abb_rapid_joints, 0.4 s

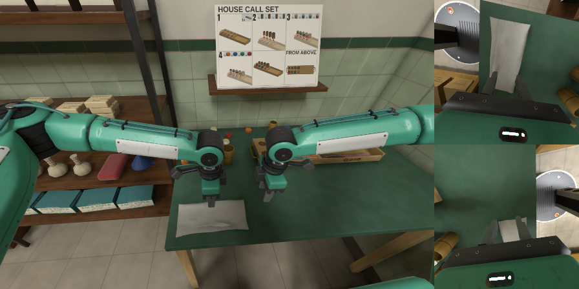R joints 110 51 -118 130 92 -73 -11, 435 -215 938, 0 0 -100, -100 7 0, 41. L joints 97 14 -101 111 94 -79 2, 441 -35 939, -1 1 -100, 100 -7 -1, 41. Torso joints 616. Base. Head -8 40. Camera 140 -13 1416, 76 -11 -65, -14 -99 0
T_ROB_R: MoveAbsJ [109.8,51.4,-117.8,129.9,91.8,-72.8,-10.7], vmax, fine, tool0;
T_ROB_R: g_MoveTo 40.9;
T_ROB_L: MoveAbsJ [97.3,13.9,-101.4,111.5,93.6,-78.8,2.5], vmax, fine, tool0;
T_ROB_L: g_MoveTo 41.2;
Set_torso [615.5];
Set_base [0.0,0.0,0.0];
Set_head [-8.0,40.0];

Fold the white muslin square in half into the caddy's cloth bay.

T_ROB_R: MoveAbsJ [104.0,40.8,-116.9,123.3,89.2,-69.1,-5.7], vmax, fine, tool0;
T_ROB_L: MoveAbsJ [95.2,21.6,-105.5,112.5,89.8,-76.1,-3.7], vmax, fine, tool0;
Set_base [0.1,-0.2,0.0];
